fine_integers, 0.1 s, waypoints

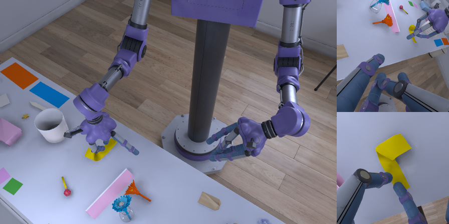R 583 -328 789, 1 0 -100, -100 6 -1, 9, tips 0 -14 177, 143 0 160, 0 14 177, -144 0 160. L 559 109 914, 26 -81 -53, 17 -50 85, 0, tips 0 -27 161, 32 -5 190, -1 -36 190, -32 -3 190. Camera 1083 86 1770, -59 -16 -79, -26 97 -1
58262,-32794,78881,-21533,22836,-114,922,0,-1439,17742,14320,-6,16014,26,1444,17704,-14359,-2,15980,55923,10913,91386,21088,3348,1804,0,0,-2707,16103,3207,-545,18970,-64,-3601,19013,-3244,-306,18959

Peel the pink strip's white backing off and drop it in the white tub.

58269,-32791,78775,-21594,22778,-43,458,0,-1262,17686,13400,-6,16699,26,1144,17569,-13675,-2,16585,55994,10885,91309,20994,3273,1777,0,0,-2931,15902,3264,-564,19002,-64,-3409,18978,-3262,-372,19002
